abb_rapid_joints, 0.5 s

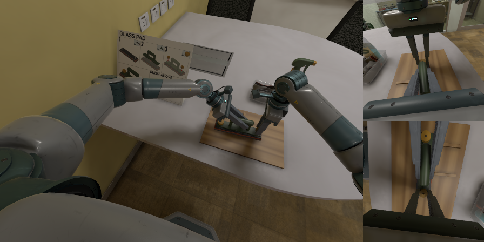R joints 56 25 -59 91 -121 104 -35, 635 -141 55, 0 1 -100, 100 -2 0, 27. L joints 62 28 -83 88 -78 36 -46, 630 -74 70, 6 -82 -57, -100 -8 1, 24. Torso joints 694. Base. Head 22 53. Camera 126 28 661, 56 22 -80, 37 -93 0
T_ROB_R: MoveAbsJ [56.3,24.7,-58.7,91.2,-121.2,103.6,-34.7], vmax, fine, tool0;
T_ROB_R: g_MoveTo 26.9;
T_ROB_L: MoveAbsJ [61.8,27.7,-82.9,87.7,-77.7,36.4,-46.3], vmax, fine, tool0;
T_ROB_L: g_MoveTo 24.1;
Set_torso [694.4];
Set_base [0.0,0.0,0.0];
Set_head [21.7,52.7];

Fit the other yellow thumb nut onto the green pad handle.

T_ROB_R: MoveAbsJ [48.3,18.7,-44.1,91.2,-133.2,113.3,38.4], vmax, fine, tool0;
T_ROB_R: g_MoveTo 0.4;
T_ROB_L: MoveAbsJ [61.8,27.8,-83.0,88.0,-78.2,36.2,-46.3], vmax, fine, tool0;
T_ROB_L: g_MoveTo 0.3;
Set_base [0.1,-0.2,0.0];
